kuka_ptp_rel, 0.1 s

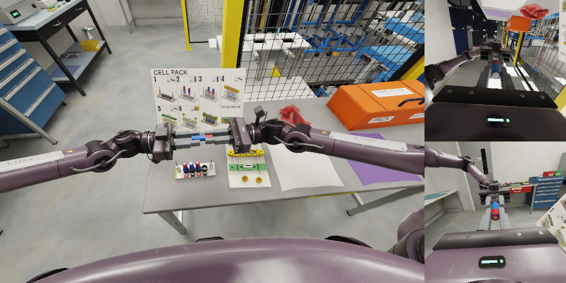R joints 70 64 -98 112 4 43 65, 437 -27 239, -1 100 0, 100 1 0, 17. L joints 83 61 -115 112 16 39 71, 436 13 240, 1 -100 0, 100 1 0, 25. Torso joints 771. Base. Head -6 53. Camera 130 -7 624, 60 -6 -80, -10 -100 0

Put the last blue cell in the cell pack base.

R: PTP_REL {A1 0.02, A2 0.02, A3 0.00, A4 0.05, A5 -0.01, A6 -0.03, A7 0.01}
R: GRIP(0.0)
L: GRIP(0.3)
